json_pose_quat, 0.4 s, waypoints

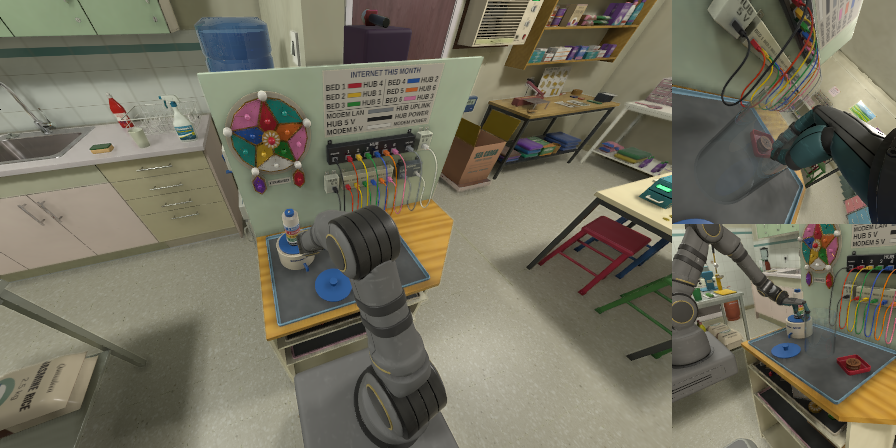R 516 -69 171, 17 -34 -92, 42 -82 38, 0, tips 12 32 104, 16 43 105, 4 45 105. Base. Head -18 44. Camera 19 134 767, 68 -22 -69, -31 -95 0
{"arm": {"position": [0.516, -0.069, 0.171], "rotation": [0.191, 0.953, 0.230, 0.045], "gripper": 0.000, "thumb": [0.012, 0.032, 0.104], "index": [0.016, 0.043, 0.105], "middle": [0.004, 0.045, 0.105]}, "base": [0.000, 0.000, 0.000], "head": [-0.315, 0.768]}

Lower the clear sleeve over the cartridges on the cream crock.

{"arm": {"position": [0.500, -0.040, 0.277], "rotation": [0.191, 0.938, 0.283, 0.056], "thumb": [0.015, 0.049, 0.097], "index": [0.017, 0.032, 0.100], "middle": [0.003, 0.039, 0.101]}, "head": [-0.313, 0.768]}
